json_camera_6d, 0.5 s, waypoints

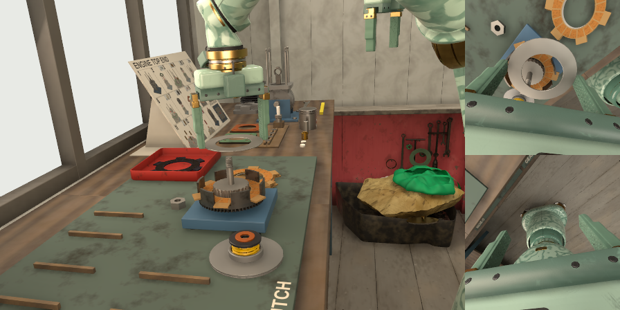R 368 -271 965, 8 95 30, 72 -26 65, 110. L 1 -33 703, 7 95 31, 96 -15 23, 105. Base. Camera 1081, -7 -95 -30
{"right": {"position": [0.368, -0.271, 0.965], "rotation": [-0.693, -0.164, 0.702, 0.717, -0.259, 0.647], "gripper": 0.110}, "left": {"position": [0.001, -0.033, 0.703], "rotation": [-0.265, -0.281, 0.922, 0.962, -0.146, 0.232], "gripper": 0.105}, "base": [0.000, 0.000, 0.000]}

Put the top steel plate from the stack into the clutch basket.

{"right": {"position": [0.368, -0.272, 0.965], "rotation": [-0.693, -0.165, 0.702, 0.717, -0.260, 0.646], "gripper": 0.110}, "left": {"position": [-0.005, 0.017, 0.674], "rotation": [-0.265, -0.272, 0.925, 0.962, -0.142, 0.234], "gripper": 0.097}, "base": [0.000, 0.000, 0.000]}
